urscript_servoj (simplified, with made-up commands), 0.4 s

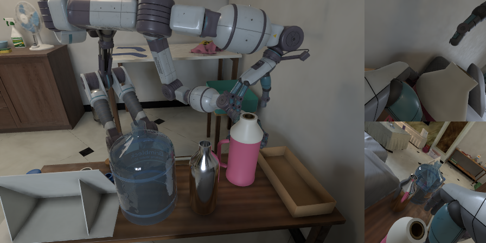R joints 124 -21 -108 40 99 -115 171, 752 236 351, 1 0 -100, -37 -93 0, 88, tips 21 4 154, 29 112 155, 5 113 155. L joints 30 14 6 104 52 -33 39, 748 248 188, 53 -78 -34, -83 -56 -1, 112, tips 21 11 152, 29 -122 156, 5 -120 155. Torso joints 334. Camera 1177 -389 696, -70 51 -50, 60 80 -2
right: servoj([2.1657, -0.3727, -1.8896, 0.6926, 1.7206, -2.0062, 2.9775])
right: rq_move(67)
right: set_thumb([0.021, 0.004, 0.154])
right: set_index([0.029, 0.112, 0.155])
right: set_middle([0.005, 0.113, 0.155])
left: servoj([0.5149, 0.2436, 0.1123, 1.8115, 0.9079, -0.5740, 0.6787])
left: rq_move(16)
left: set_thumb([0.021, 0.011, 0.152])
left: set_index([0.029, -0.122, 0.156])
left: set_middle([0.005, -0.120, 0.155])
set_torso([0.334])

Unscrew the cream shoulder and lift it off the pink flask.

right: servoj([2.1008, -0.3647, -1.8535, 0.6880, 1.6343, -2.0038, 2.9713])
right: rq_move(85)
right: set_thumb([0.021, 0.007, 0.154])
right: set_index([0.029, 0.108, 0.155])
right: set_middle([0.005, 0.107, 0.155])
left: servoj([0.5148, 0.2445, 0.1123, 1.8117, 0.9126, -0.5730, 0.6783])
left: rq_move(47)
left: set_thumb([0.021, -0.022, 0.156])
left: set_index([0.029, -0.103, 0.159])
left: set_middle([0.005, -0.105, 0.156])
